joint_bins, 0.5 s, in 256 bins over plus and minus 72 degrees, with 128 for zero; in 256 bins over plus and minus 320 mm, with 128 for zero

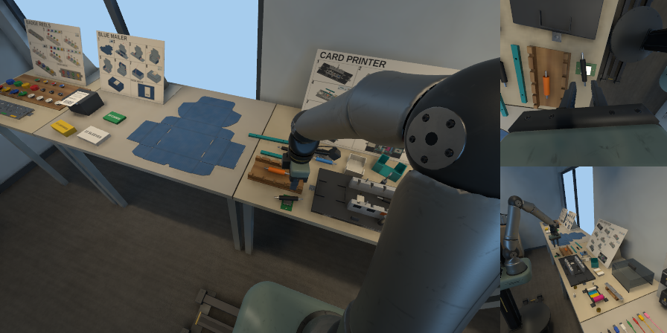R joints -22 15 4 119 -1 45 101, 418 180 122, 0 0 -100, -96 -26 0, 28. Torso joints 445. Base. Head 20 51. Camera 4 176 671, 60 21 -77, 34 -94 0

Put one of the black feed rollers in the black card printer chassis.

127 138 127 132 127 113 129 64 128 128 128 128 128 128
